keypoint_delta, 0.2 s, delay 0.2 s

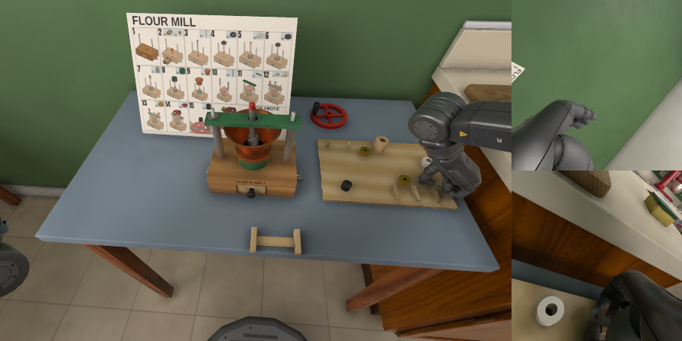R 433 487 323, 0 100 1, 91 0 -41, 11, tips 18 29 106, 18 65 107, 6 44 74, -10 40 66, -21 39 60. L -424 169 203, 0 -100 0, 20 0 -98, 96, tips 15 11 123, 21 -104 125, 4 -105 125, -12 -105 122, -28 -103 103. Base. Head 4 45. Camera 1291, -1 79 62, 100 1 0

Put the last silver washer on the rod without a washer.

R500501500503501498495501502t500502499i501495499m500500499r500500498l500500498 L500500500t500500500i500500500m500499500l500500501 B500500500
